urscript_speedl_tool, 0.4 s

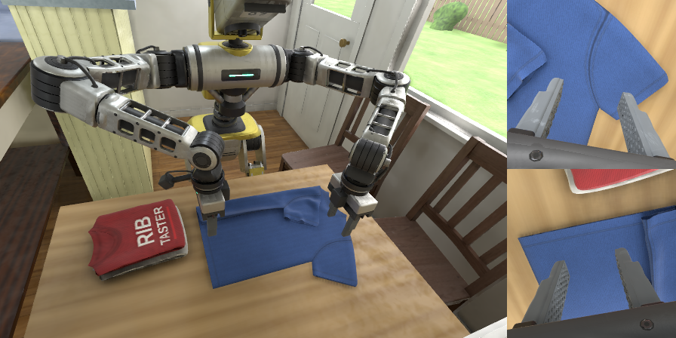R -61 510 404, 1 100 -3, -33 3 94, 47. L 265 511 429, 1 100 -2, 33 -2 -94, 55. Base. Camera 1395, 6 64 77, 100 -9 0

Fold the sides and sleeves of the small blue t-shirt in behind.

speedl(in_tool([-0.002, -0.122, -0.037, -0.05, 0.00, 0.00]), a=5) # right
rq_move(160) # right
speedl(in_tool([-0.001, 0.131, -0.036, 0.05, 0.00, 0.00]), a=5) # left
rq_move(148) # left
set_base([0.000, 0.000, 0.000])
